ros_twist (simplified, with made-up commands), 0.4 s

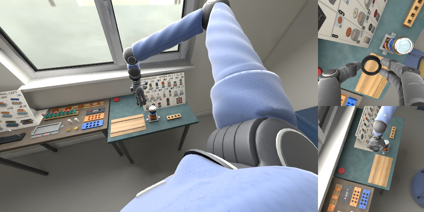R 714 -275 171, 1 0 -100, -100 1 -1, 48, tips 0 -37 176, 15 34 178, -15 34 178. Head -35 46. Camera 123 -53 759, 57 -39 -72, -57 -82 0

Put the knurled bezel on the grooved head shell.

twist: {linear: {x: -0.148, y: -0.091, z: 0.032}, angular: {x: 0.00, y: 0.01, z: 1.68}}
gripper: {position: 0.034}
thumb: {thumb_x: 0.000, thumb_y: 0.000, thumb_z: 0.000}
index: {index_x: 0.000, index_y: 0.000, index_z: 0.000}
middle: {middle_x: 0.000, middle_y: 0.000, middle_z: 0.000}
head: {pan: 0.00, tilt: 0.00}
